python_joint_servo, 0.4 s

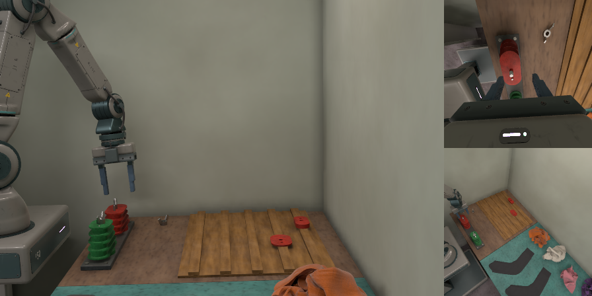R joints -30 10 17 136 -17 35 151, 310 217 128, 9 -8 -99, 100 0 9, 61. Torso joints 499. Base. Camera 605 -1321 478, -1 99 -16, 100 0 -3
arm.servo_j([-0.520, 0.178, 0.296, 2.373, -0.303, 0.619, 2.639])
arm.gripper.move(0.061)
torso.move(0.499)
base.move(0.000, 0.000, 0.000)

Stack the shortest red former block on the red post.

arm.servo_j([-0.366, 0.297, 0.249, 2.173, -0.230, 0.626, 2.367])
arm.gripper.move(0.050)
